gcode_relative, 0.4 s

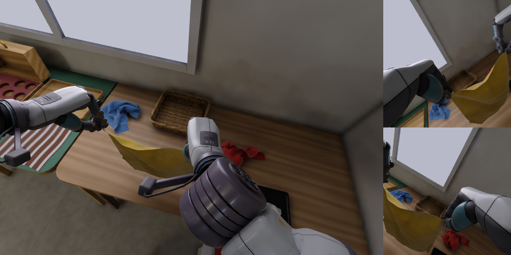R 665 -108 351, 20 20 -96, 91 33 26, 0, tips 19 51 153, 29 63 155, 6 59 154. L 604 146 354, 29 -8 -95, -96 -1 -29, 0, tips 19 -51 153, 31 -64 155, 5 -61 153. Base. Camera 441 -191 777, 54 22 -81, 46 -88 7

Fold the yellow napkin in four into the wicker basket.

T1 G91 G1 X-8.5 Y-3.6 Z-0.2 A-0.5 B2.2 C1.3 S0.0
T2 G91 G1 X-8.3 Y-1.4 Z-0.1 A-0.7 B2.8 C-1.5 S0.0
